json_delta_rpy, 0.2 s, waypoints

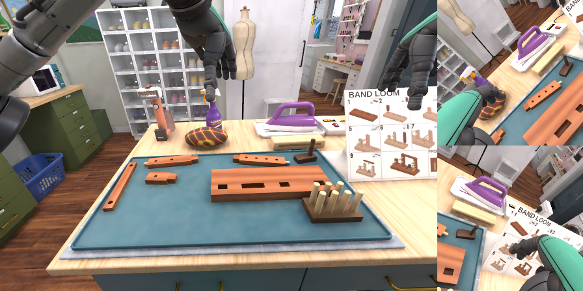R 581 -150 328, 0 0 -100, 100 0 0, 96, tips 15 -12 123, 24 105 124, 6 106 125, -10 40 66, -22 39 60. L 489 157 344, 1 -7 -100, -100 -8 0, 96, tips 15 27 113, 21 -123 112, 4 -126 111, -13 -127 108, -30 -122 87. Base. Head 20 23. Camera 143 32 433, 80 32 -50, 35 -94 -4

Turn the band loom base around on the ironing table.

{"right": {"position": {"x": 0.2, "y": 0.0, "z": -0.1}, "thumb": {"thumb_x": -0.1, "thumb_y": 0.3, "thumb_z": 0.1}, "index": {"index_x": 0.1, "index_y": 0.0, "index_z": 0.0}, "middle": {"middle_x": -0.6, "middle_y": 0.0, "middle_z": 0.0}, "ring": {"ring_x": -0.1, "ring_y": 0.1, "ring_z": 0.0}, "little": {"little_x": 0.3, "little_y": -0.1, "little_z": 0.2}}, "left": {"position": {"x": 22.2, "y": -14.0, "z": -45.8}, "rotation": {"roll": -1.9, "pitch": -0.6, "yaw": 2.7}, "thumb": {"thumb_x": 0.0, "thumb_y": 5.3, "thumb_z": -2.9}, "index": {"index_x": 0.0, "index_y": -2.5, "index_z": -0.8}, "middle": {"middle_x": 0.0, "middle_y": -1.1, "middle_z": 1.0}, "ring": {"ring_x": -0.1, "ring_y": 0.2, "ring_z": 0.1}, "little": {"little_x": 0.3, "little_y": -0.5, "little_z": 0.3}}}
